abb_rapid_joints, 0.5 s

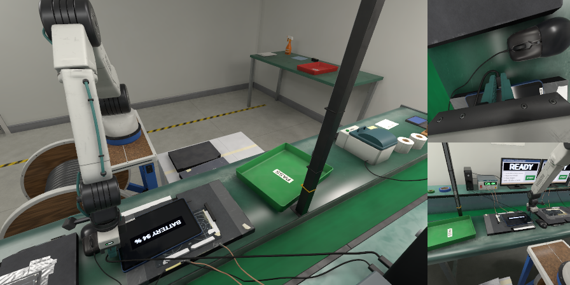R joints 99 37 110 -14 32 -87, 120 -585 779, -13 -1 -99, -1 100 -1, 11. Camera 233 -1031 1394, 37 74 -56, 89 -45 0
MoveAbsJ [98.8,36.8,110.4,-14.5,31.6,-87.1], vmax, fine, tool0;
g_MoveTo 10.8;

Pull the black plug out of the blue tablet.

MoveAbsJ [99.2,35.3,110.3,-14.3,33.8,-87.3], vmax, fine, tool0;
g_MoveTo 0.0;
